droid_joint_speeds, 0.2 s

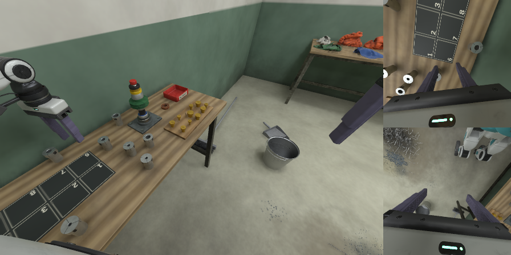R joints 135 58 -110 105 -63 102 -135, 399 -301 326, 0 0 -100, 0 100 0, 128. L joints 82 82 -81 86 89 -91 4, 413 543 129, 0 -1 -100, 0 100 -1, 58. Torso joints 365. Base. Camera 151 17 537, 70 15 -70, 21 -98 0

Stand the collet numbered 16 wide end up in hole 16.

[0.00, -0.01, 0.00, 0.00, 0.00, 0.00, 0.00, 0.00, 0.00, 0.00, 0.00, 0.00, 0.00, 0.00, 0.00, 0.55, 0.000, 0.020, 0.000, -0.36]
